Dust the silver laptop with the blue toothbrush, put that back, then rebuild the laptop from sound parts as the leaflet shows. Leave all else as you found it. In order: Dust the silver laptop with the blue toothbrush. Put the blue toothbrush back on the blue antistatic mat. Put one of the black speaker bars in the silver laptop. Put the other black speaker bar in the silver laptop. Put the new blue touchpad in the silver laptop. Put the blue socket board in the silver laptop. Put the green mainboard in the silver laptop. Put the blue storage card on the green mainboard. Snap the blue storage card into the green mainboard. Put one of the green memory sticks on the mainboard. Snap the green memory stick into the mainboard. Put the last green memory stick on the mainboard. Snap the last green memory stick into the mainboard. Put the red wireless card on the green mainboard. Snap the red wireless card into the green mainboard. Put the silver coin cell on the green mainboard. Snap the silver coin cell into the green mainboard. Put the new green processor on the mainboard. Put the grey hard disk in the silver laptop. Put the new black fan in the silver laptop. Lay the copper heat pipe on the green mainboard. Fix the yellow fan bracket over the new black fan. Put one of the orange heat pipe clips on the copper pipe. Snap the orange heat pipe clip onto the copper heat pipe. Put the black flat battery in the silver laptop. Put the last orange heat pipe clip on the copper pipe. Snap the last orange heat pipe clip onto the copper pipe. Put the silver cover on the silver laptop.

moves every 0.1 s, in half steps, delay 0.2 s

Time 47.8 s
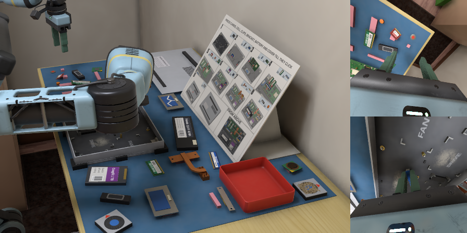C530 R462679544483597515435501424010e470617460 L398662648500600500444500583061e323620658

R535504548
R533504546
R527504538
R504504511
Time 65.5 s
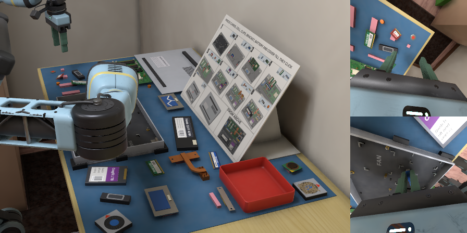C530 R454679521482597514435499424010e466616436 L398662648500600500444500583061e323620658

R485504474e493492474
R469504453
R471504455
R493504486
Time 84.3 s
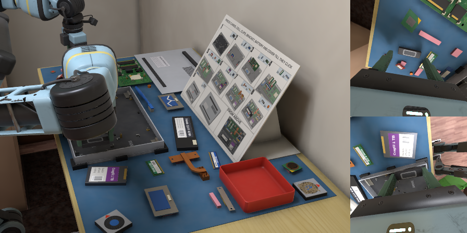C530 R450669504501600500405500469069e462600430 L414674637500600500554500416080e340620660

R500520500
hold
hold
hold
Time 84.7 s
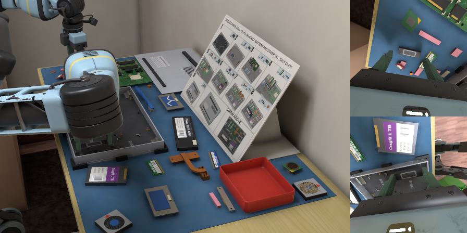C530 R449674507500600500406500466069e464603434 L414674636500600500554500416080e340620660

R500508500500498500500
R498518502
R498528502
R498530500
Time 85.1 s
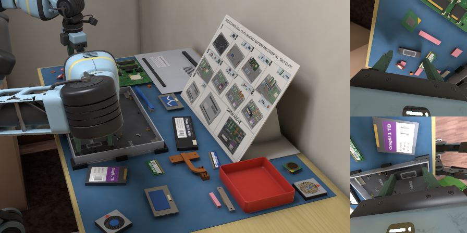C530 R448676507500600500406500466069e464604434 L414674636500600500554500416080e340620660

R500522500502500500500
R500512500
R500506500
R500502500
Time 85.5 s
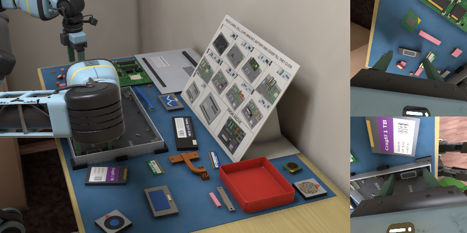C530 R448680507500600501406500466069e465607435 L414674636500600500554500416080e340620660

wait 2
L500508498
L501518496
L501530496
L500536498
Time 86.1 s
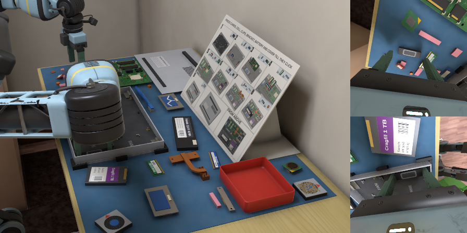C530 R448680507500600501406500466069e465607434 L414675636500600500554500416080e340621660

L500532498
R500502500500500500510 L500520500500498500460
R500502500500500500506 L502508500500500498460
L502502500500500498460
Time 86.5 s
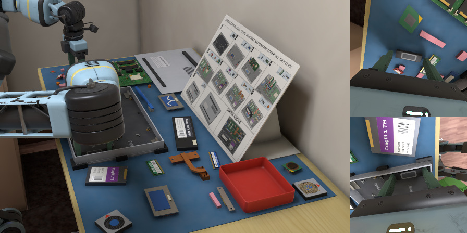C530 R448680507500600501406500466070e465607434 L414682636500600500554500416080e341622660

L500500500500500500490
R500498500 L500498500498500500490
R500488500 L500488500500500500490
R500474500 L500472500500500500500
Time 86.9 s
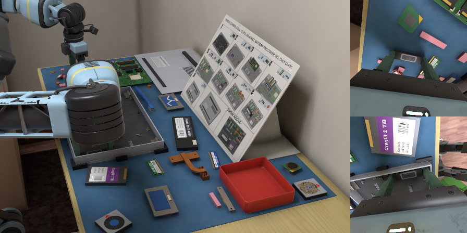C530 R448681507500600501406500466075e465607434 L414682636500600500554500416069e340622660

R503456496e491474494 L500446500
R508446491e487468483 L500430498500502500500
R523458476e483478466 L502438488500510500500
R541478460500502500497 L503460474500522502500
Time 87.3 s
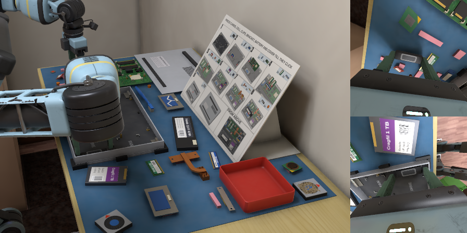C530 R448675507500600501406500465075e464604433 L414676636500600500554500416069e340621660

R566492438 L507480458500538502500
R582498423498504500500 L510494445500550500500
R589500415 L512500435500558500500e539490500
R595500409498504500500 L510500431500564500500e543488499
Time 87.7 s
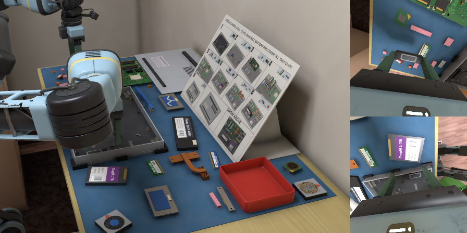C530 R459669496500600501406500467072e457604418 L415666629500600500535500406069e345619660

R595500408 L510500431500566500500e546492497
R592500411500504500496 L509502428500566502500e554494495
R582498421 L511500429498564500500
R571502433e484504480 L511500429498566500500
